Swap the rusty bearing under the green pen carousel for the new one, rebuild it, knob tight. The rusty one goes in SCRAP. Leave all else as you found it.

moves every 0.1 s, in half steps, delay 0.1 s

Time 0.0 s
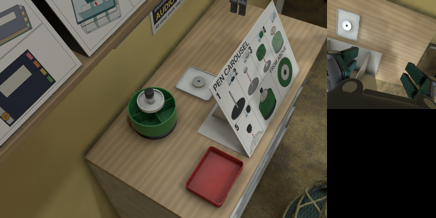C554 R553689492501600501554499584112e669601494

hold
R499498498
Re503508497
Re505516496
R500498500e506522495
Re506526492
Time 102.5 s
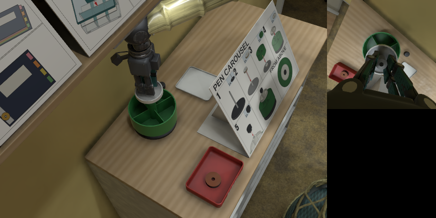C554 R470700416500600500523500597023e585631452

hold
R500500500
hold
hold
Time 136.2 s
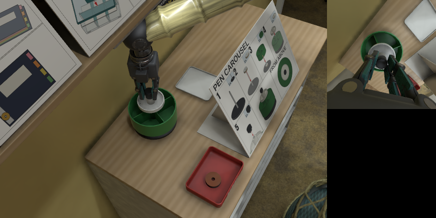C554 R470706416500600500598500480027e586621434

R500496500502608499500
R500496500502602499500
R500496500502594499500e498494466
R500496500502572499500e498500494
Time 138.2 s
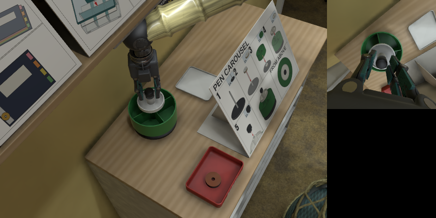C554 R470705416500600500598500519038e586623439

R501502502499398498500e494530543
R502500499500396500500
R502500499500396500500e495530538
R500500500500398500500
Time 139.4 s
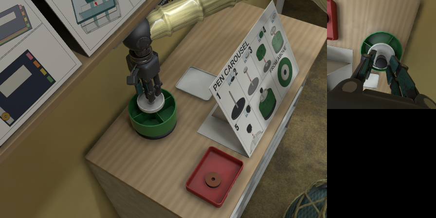C554 R470705416501600500416500555038e582642461

R500502500500396500500e493530516
R502500499500396500500
R500500500500396500500e493530516
R499500498500398500500
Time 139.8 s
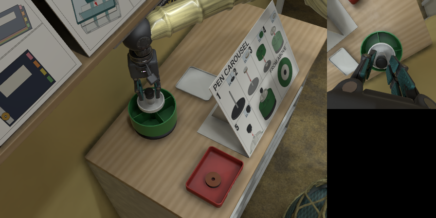C554 R470705416501600500402501479038e581648464

R499502498500404500462e493524511
R502500499500438500500
R500500500500484500500
R500500500500540500500
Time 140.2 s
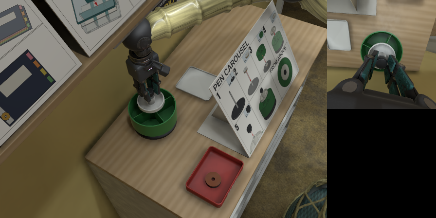C554 R470705416501600500428501430027e579653467

R500500500500584500500e506482492
R500500500500602500500
R500498500500604500500e507474486
R499498498502604499500
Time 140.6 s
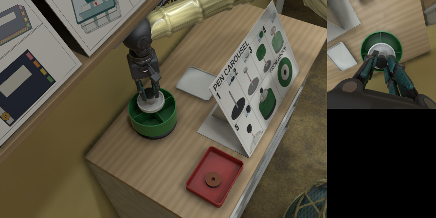C554 R470705416501600500401501484027e580650465

R499498498502606499500e506472482
R499498498500606500500
R499498498500604500500e506472482
R499498498502606499500
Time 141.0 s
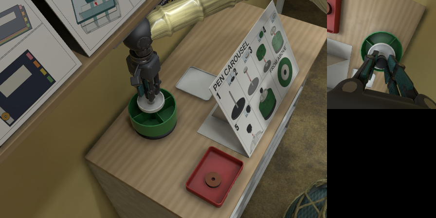C554 R470705416500600499414501552027e582643462

R499498498502606499500e505472475
R497498500500604500500
R497498500500604500500
R497498500500604500500e507470471
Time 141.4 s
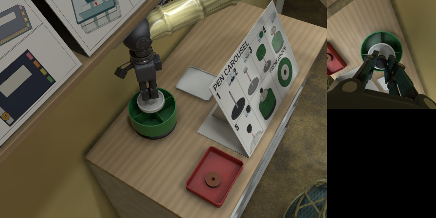C554 R470705416501600500487500599027e583637457

R497498500500604500500
R497498500500604500500e505472468
R497498500501606502500
R497498500501606502500e506472464
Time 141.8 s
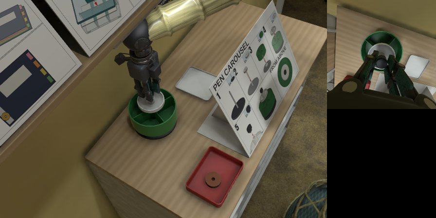C554 R470706416501600500562500578027e584631450

R497498500500606500500
R498498501500604500500
R498498501503604500500e503472453
R498498501502600499500
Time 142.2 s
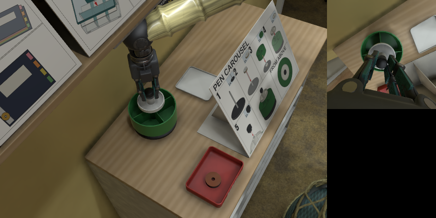C554 R470706416500600499600500509027e586625441

R498498501500594500500
R500498500502580499500e501484457
R500498500502564499500
R500498500502538499500
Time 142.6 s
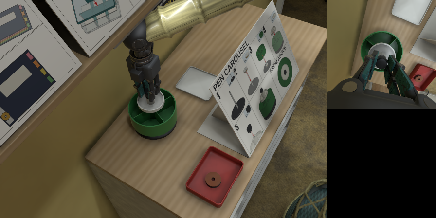C554 R470706416500600500584500446027e586620432

hold
hold
R500496500500520500500
R500496500500540500500
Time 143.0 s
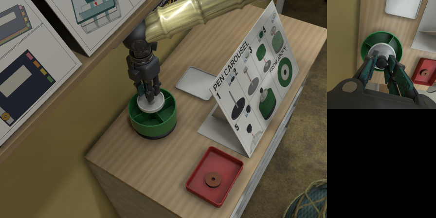C554 R470706416500600500578500438027e586619429

R500496500500546500500e500496482
R500496500500548500500
R500496500500548500500
R500496500500546500500
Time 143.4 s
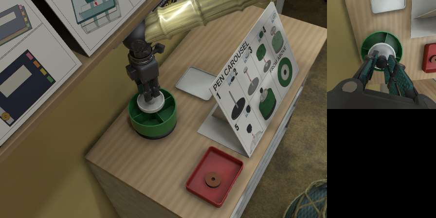C554 R470706416500600500551500414027e586618425

R500496500500530500500
hold
hold
R500496500500500500533
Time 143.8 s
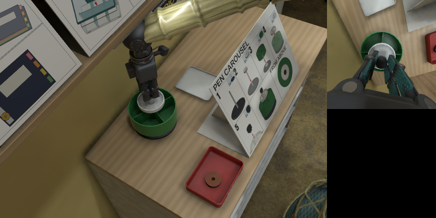C554 R470706416501600500536500407027e586617421

hold
R500494500
R500494500
R500486500
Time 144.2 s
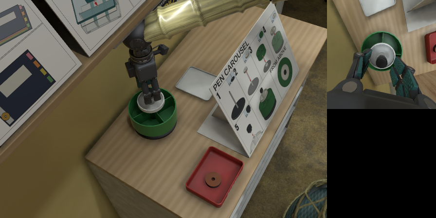C554 R470705416501600500536500407060e586617421

R500474497500502500500
R504460492e510488500
R507456484500498500500e513486497
R513470469500488500500e515484490
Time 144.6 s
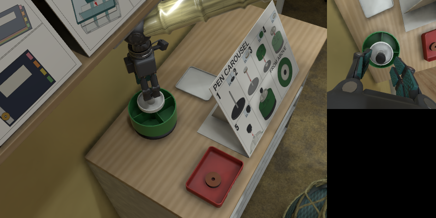C554 R470700415500600500535500406060e588616421

R519486451500478500500e515484487
R525494436500472500500e517482496
R531498425500470500500e517482496
R535498420500468500500e517484499
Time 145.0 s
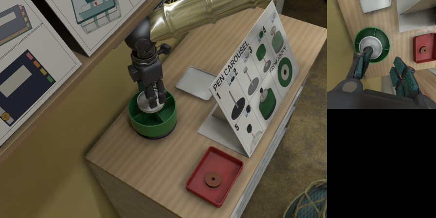C554 R475695403500600500551500414060e591612419

R532498416500468500500e513486497
R532498422499470498500e511486491
R528498430499472498500e510488487
R521498447500478500500
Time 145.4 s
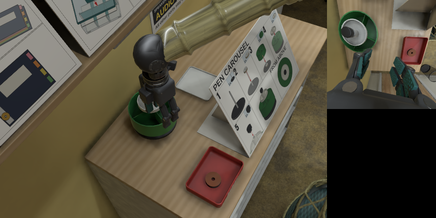C554 R482695386500600501569500428060e595608417

R515498464499486498500
R507500484
R502500496
hold
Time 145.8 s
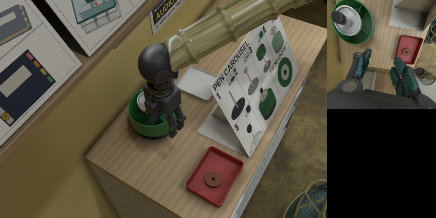C554 R485695379501600501575500434060e596607415

hold
hold
hold
hold
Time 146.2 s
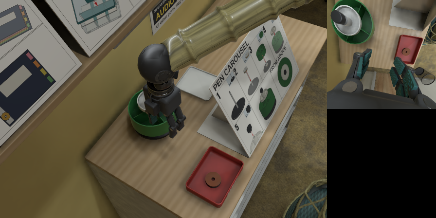C554 R485695379501600500575499434060e596607415

hold
hold
hold
hold
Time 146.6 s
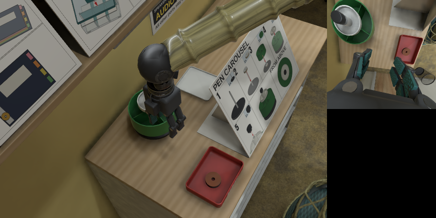C554 R485695379501600500575499434060e596607415

done
